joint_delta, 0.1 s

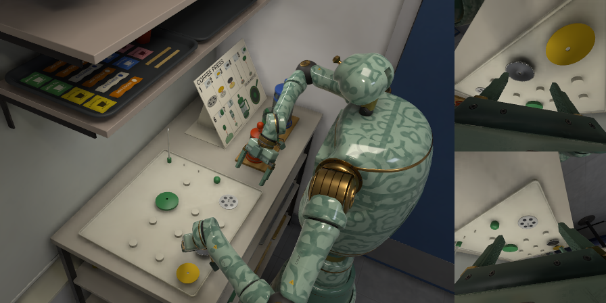R joints 84 33 -105 124 71 -60 46, 360 -11 113, 17 47 -87, -95 33 -1, 110. L joints -5 57 -5 119 87 -81 1, 380 326 63, 30 -33 -90, 74 67 0, 86. Torso joints 393. Base. Camera 5 1010 1165, 30 -68 -66, -89 -46 6

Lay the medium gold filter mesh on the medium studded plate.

R501500500500501499500500 L437536577462544523443500
